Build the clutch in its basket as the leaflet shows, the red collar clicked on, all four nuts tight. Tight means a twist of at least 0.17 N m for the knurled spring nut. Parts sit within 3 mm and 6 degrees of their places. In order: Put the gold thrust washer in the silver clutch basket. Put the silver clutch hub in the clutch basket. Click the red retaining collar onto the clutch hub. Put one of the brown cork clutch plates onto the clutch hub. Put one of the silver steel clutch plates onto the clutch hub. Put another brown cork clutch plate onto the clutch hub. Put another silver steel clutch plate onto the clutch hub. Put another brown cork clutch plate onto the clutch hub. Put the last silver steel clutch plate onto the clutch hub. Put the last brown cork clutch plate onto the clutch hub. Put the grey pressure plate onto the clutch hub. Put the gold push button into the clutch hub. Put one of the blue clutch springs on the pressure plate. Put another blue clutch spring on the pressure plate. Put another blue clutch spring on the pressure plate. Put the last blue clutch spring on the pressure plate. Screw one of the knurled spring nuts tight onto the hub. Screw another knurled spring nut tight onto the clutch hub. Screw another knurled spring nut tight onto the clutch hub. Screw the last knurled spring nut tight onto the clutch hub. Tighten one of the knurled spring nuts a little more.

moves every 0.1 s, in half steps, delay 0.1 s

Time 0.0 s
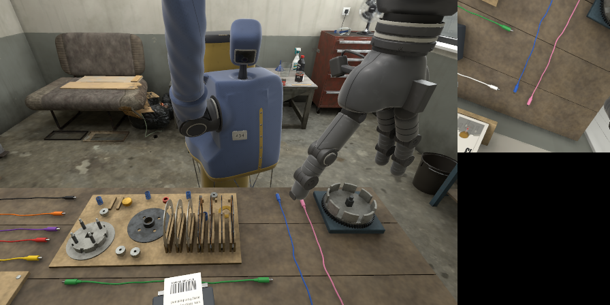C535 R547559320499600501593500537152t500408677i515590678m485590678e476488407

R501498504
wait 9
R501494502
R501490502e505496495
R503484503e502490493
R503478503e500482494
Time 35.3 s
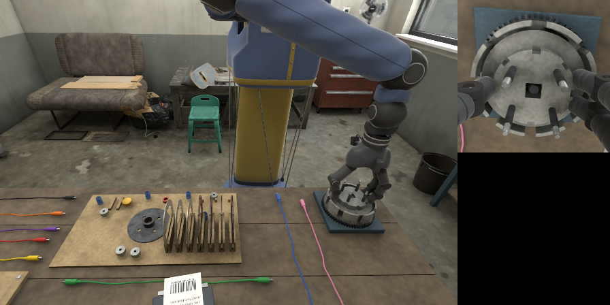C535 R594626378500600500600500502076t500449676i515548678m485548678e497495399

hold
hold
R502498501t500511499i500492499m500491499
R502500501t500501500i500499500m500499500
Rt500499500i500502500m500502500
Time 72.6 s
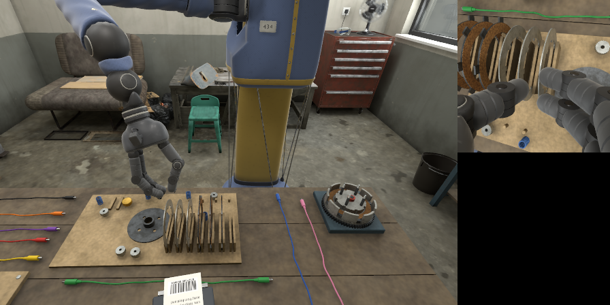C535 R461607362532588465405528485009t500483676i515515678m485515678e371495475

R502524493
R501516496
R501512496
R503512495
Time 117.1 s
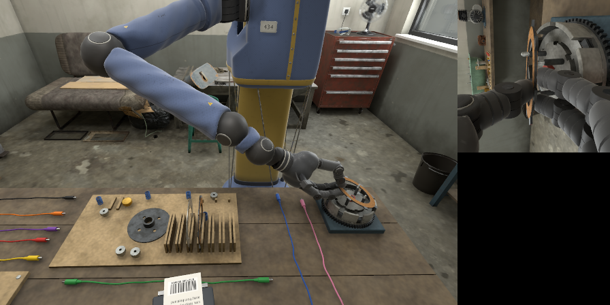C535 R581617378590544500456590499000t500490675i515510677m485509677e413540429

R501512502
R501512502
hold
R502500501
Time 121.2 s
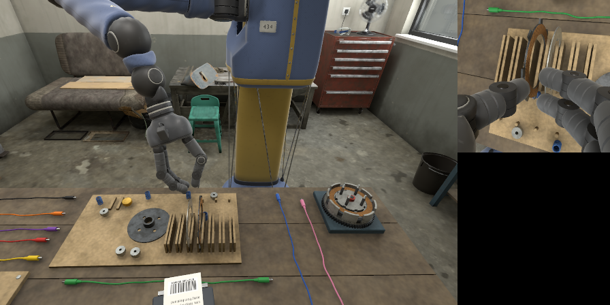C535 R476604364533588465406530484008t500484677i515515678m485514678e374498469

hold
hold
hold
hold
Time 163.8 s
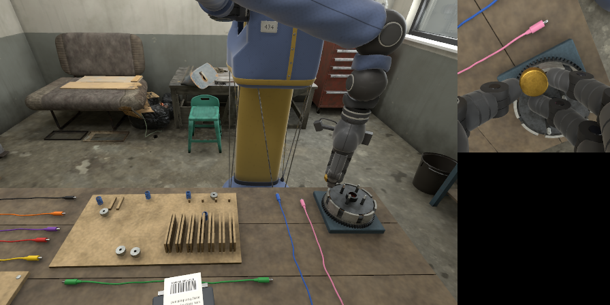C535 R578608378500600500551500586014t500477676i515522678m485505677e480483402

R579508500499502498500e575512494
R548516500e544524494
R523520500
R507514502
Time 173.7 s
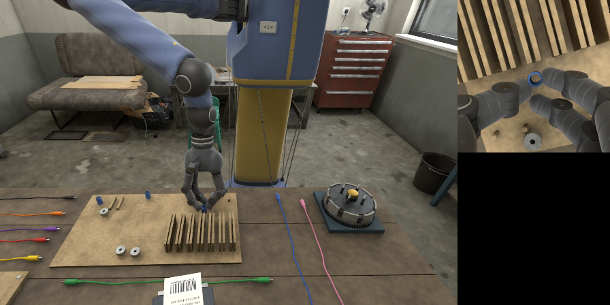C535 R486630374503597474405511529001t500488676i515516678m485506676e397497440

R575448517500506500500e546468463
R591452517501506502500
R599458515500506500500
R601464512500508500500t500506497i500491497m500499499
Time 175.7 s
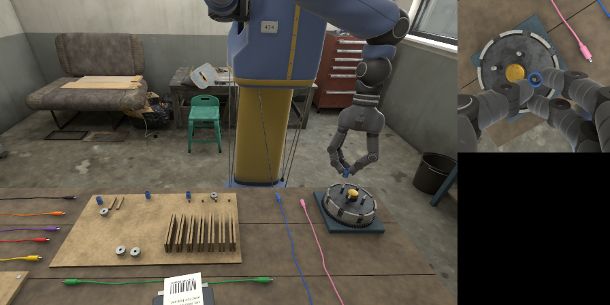C535 R591606385495597475418510556000t500488676i515516678m485504675e498475403

R547518506e565480510
R519520503e530494504
R504514501
hold
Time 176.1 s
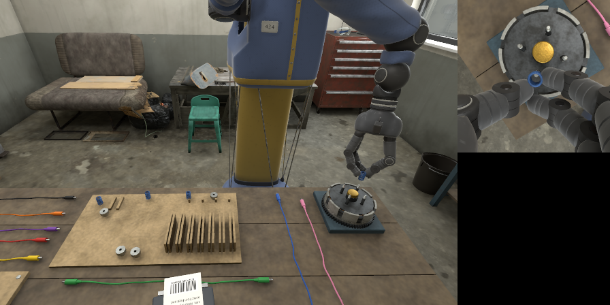C535 R601610386494597475419510558000t500488676i515516678m485504675e512474404

R498498501500502500500
R501498504
hold
hold
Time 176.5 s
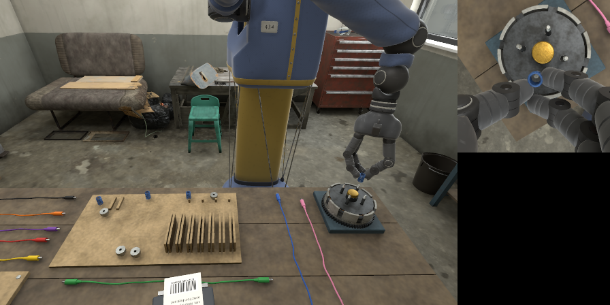C535 R601611386494597475419510558000t500488676i515516678m485504675e512474404

hold
R502504499499500504500
R504510499498500507500
R504514501500500506500
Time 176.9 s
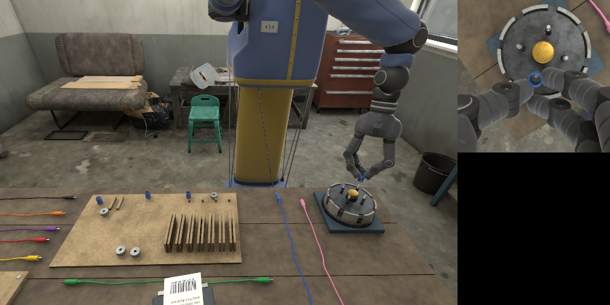C535 R601611386493596475419509558000t500488676i515516678m485504675e514475404

R503516503500500506500
R501518502
R501520502
R502518501
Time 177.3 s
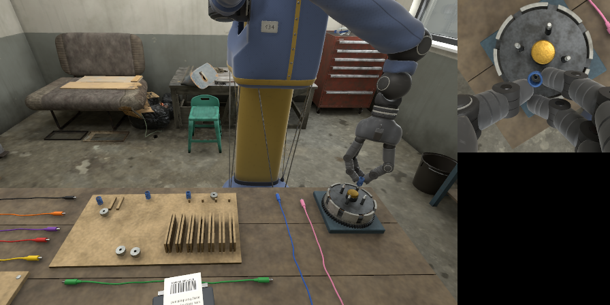C535 R602615386489596474419506558000t500488676i515516678m485504675e518477404

R502518501
R501518502
R501518504
R501518504
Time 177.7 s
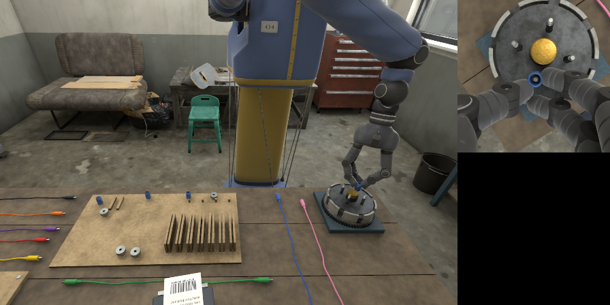C535 R602620385489596474419507558000t500488676i515516678m485504675e519480403

R501514502
R501506502
hold
R502498501
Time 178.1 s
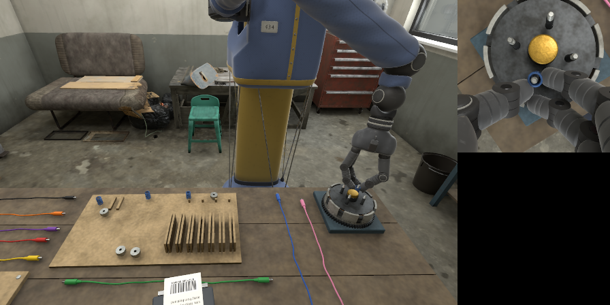C535 R602623386489596474419506558000t500488676i515516678m485504675e519483403

hold
Rt500505498i500492497
R501498502t500502499i500497499
R501500502t500499500i500501500m500501500
Rt500498500i500502500m500503500
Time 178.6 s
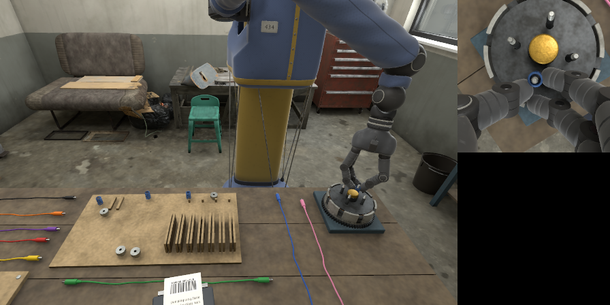C535 R602623386489596474419507558000t500488676i515517678m485504675e520483403

Rt500497500i500503500m500504500
R501496502t500496500i500504500m500505500
R501492502t500493500i500506500m500512502
R502476501t500494500i500503500m500512502
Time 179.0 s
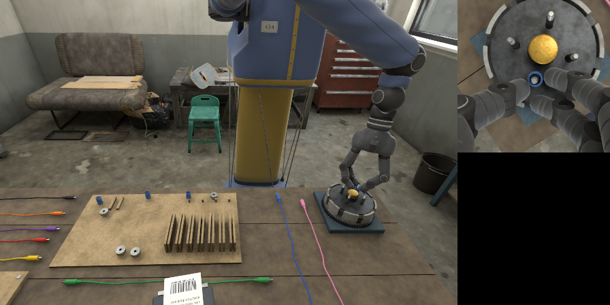C535 R602623386489596474419507558008t500484676i515521678m485508675e519483403

R501458502i500499500m500510502
R488446503t500498500e481464505
R471444506502498499500i500498500e464458505
R439450506504498499500
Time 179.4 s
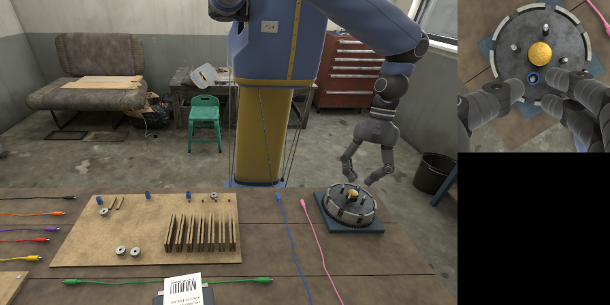C535 R600614386489596474419507558019t500478676i515521678m485519677e517477404

R410464505m500501501
R394476506506500498500
R392486508508500498500
R392494508508498498500e389492509
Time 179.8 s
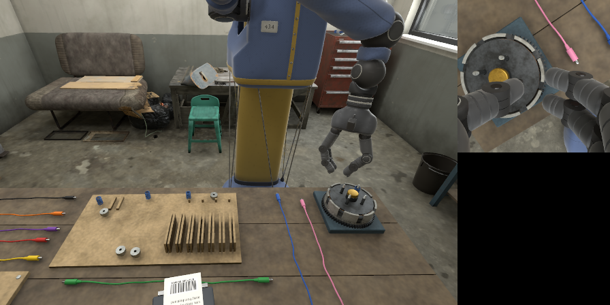C535 R580607387491597477418506557020t500478676i515521678m485521678e497470404

R392498508506498500500
R396500507506498500500
R394502506508500498500
R394506506508500498500e385506527
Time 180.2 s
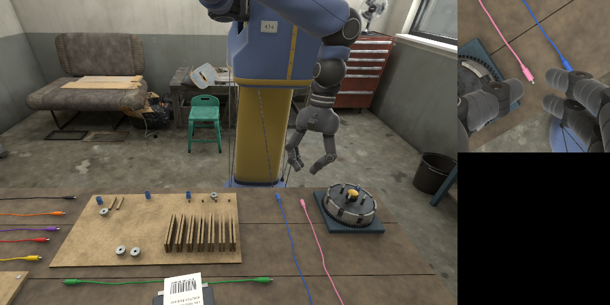C535 R556607388493598482417504556020t500478676i515521678m485521678e472468407

R394508508508498498500e390506531
R394508508508498498500e388512536
R396510507508498498500e391516540
R392512508508498500500e394514545
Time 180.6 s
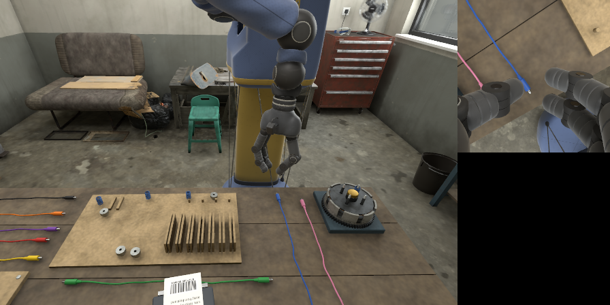C535 R532609389496599487417504556020t500478676i515521678m485521678e446469414

R394512508508500498500e399520548
R396514507508500498500e402520551
R396516505508498498500e409520553
R396518505506498498500e414522556
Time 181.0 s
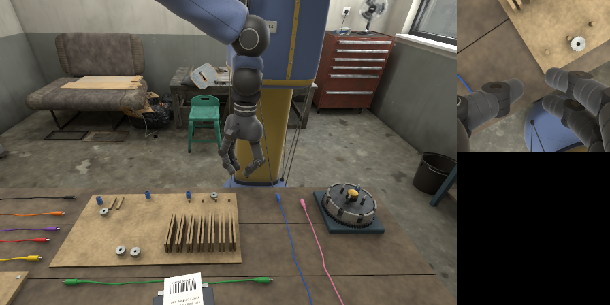C535 R508613391498600493416502555020t500478676i515521678m485521678e423472425

R394520508506500498500e414530558
R395522509506500498500e409556562
R401524508504498499500e409576564
R411528507504498501500e422574558
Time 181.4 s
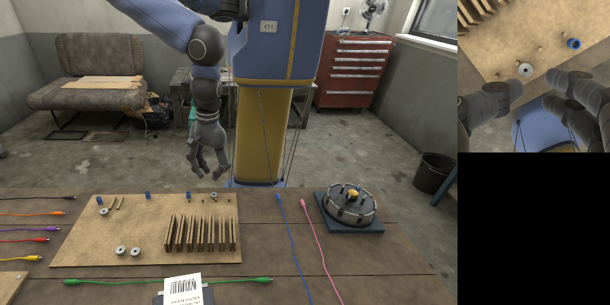C535 R484618392500600498416501554020t500478676i515521678m485521678e403480438

R427528505e451548542
R457526503
R482522503500500500500
R496512501
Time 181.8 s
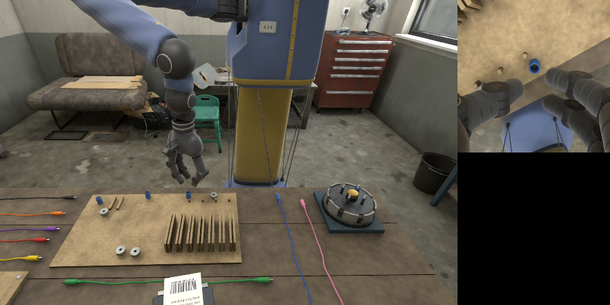C535 R471625392500600500416500554020t500478676i515521678m485521678e391490447

hold
hold
hold
R503514503t500498501i500501500m500502500
R505530503501502502500
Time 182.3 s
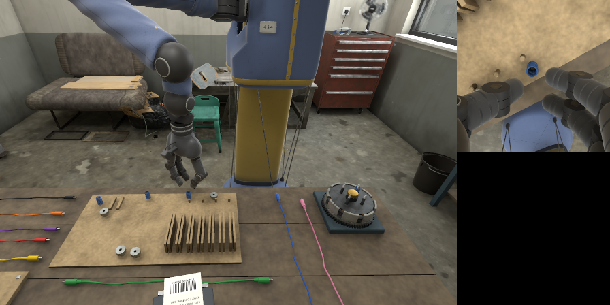C535 R470626392500600500416500554020t500478676i515521678m485521678e390492448

R505532503m500501500
R502526501t500499500i500501500
R501522502
R501516502
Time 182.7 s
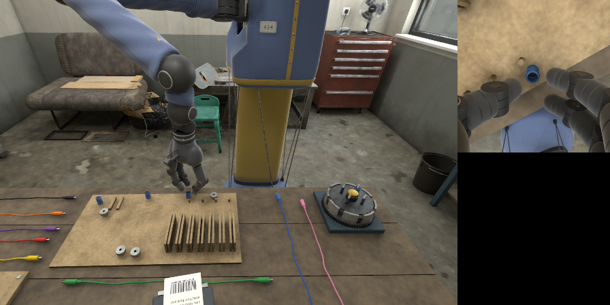C535 R470633392500600500416499554023t500476677i515522678m485522678e392495446

R502508501
hold
hold
hold
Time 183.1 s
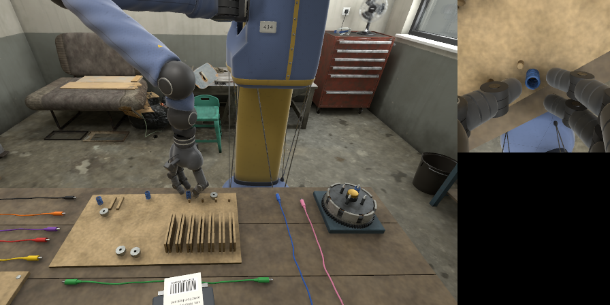C535 R470636392500600500416500554024t500476677i515522678m485522678e392497445

R501498504t500506500i500495500m500494500
R501500502
R502500501t500506500i500495500m500494500
Rt500506500i500495500m500494500
Rt500506500i500495500m500494500
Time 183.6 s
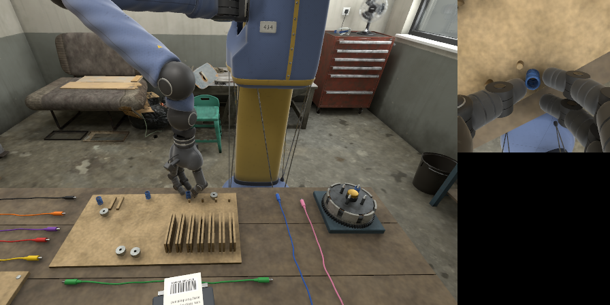C535 R470636392500600500416500554013t500482677i515518678m485517678e392497445

Rt500506500i500495500m500494500
Rt500500499i500500499m500494499
Rt500504498i500496498m500498499
Rt500507497i500493497m500497498
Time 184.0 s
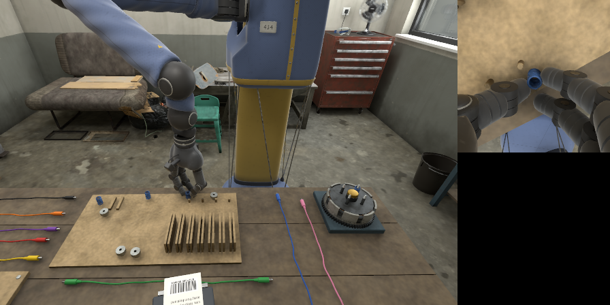C535 R470636392500600500416500554006t500485678i515516679m485510678e392497445

Rt500511496i500491497m500495497
Ri500490497
Ri500489496
hold
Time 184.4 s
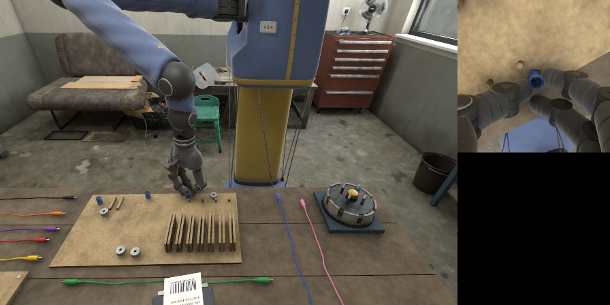C535 R470636392500600500416500554000t500488676i515517679m485505676e392497445

Ri500488496
hold
R501494502
R501484502e499492502
R502474501e497486505
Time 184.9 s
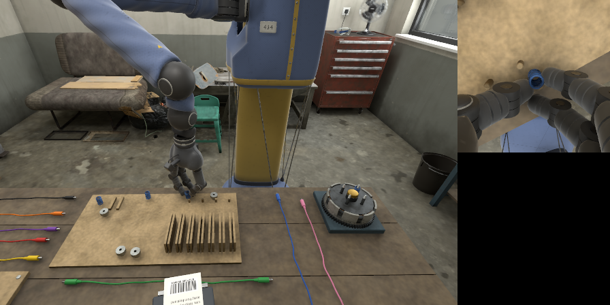C535 R470636392500600500416500554000t500488676i515517679m485504675e392497445

R509466502e497484505
R517464502e502486499
R539462498500498500500e520480482
R564462498500494500500e533482468
